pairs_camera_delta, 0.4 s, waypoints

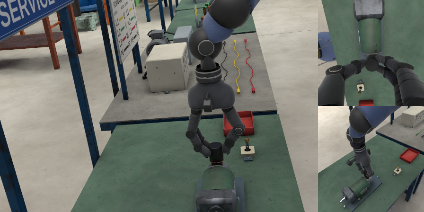R 143 101 1107, 14 92 37, -96 3 29, 24, tips 0 -23 175, 15 22 178, -15 24 177. Base. Camera 667, -14 -92 -37

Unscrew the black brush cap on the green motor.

position x=-1 y=-3 z=-1 rotation rx=-0.5 ry=-3.2 rz=-1.3 grip=-14 thumb thumb_x=+0 thumb_y=+7 thumb_z=-3 index index_x=+0 index_y=-7 index_z=-2 middle middle_x=+0 middle_y=-6 middle_z=-2 | base forward=+0 left=+0 turn_left=+0.0
